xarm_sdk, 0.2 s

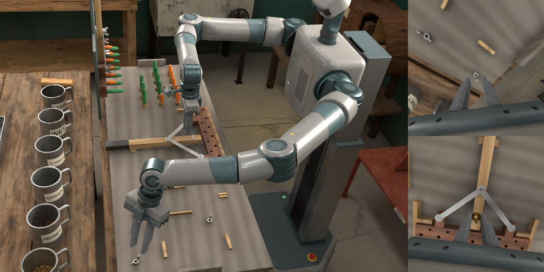R 553 2 96, 0 0 -100, 1 -100 0, 23. L 793 515 88, 19 18 -97, -71 70 0, 30. Base. Camera 861 1321 1204, -21 -74 -64, -97 21 8
right.set_servo_cartesian([553.3, 1.7, 96.1, -180.0, 0.0, 0.3])
right.set_gripper_position(154)
left.set_servo_cartesian([792.6, 514.8, 88.4, -179.8, 15.1, -134.8])
left.set_gripper_position(202)
base.move(0.0, 0.0, 0.0)

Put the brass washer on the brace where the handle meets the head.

right.set_servo_cartesian([552.9, 0.1, 96.9, -179.8, 0.0, 0.3])
right.set_gripper_position(3)
left.set_servo_cartesian([794.4, 519.2, 88.9, -180.1, 16.1, -132.8])
base.move(0.1, 0.0, 0.0)
